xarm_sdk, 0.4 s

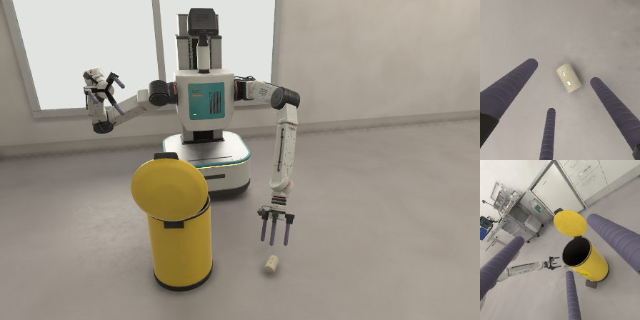R 454 -423 684, 91 36 -19, 38 -92 9, 116. L 780 161 131, 47 -27 -84, -79 -54 -28, 99. Camera 1788 -260 1027, -87 23 -43, 25 97 1
right.set_servo_cartesian([453.7, -422.5, 684.4, 153.1, -78.0, 49.0])
right.set_gripper_position(850)
left.set_servo_cartesian([779.8, 161.4, 130.9, -161.7, -28.1, -64.6])
left.set_gripper_position(725)

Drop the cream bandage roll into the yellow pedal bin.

right.set_servo_cartesian([453.8, -422.7, 684.2, 152.7, -78.0, 49.4])
left.set_servo_cartesian([787.8, 156.7, 106.1, -162.0, -28.0, -64.4])
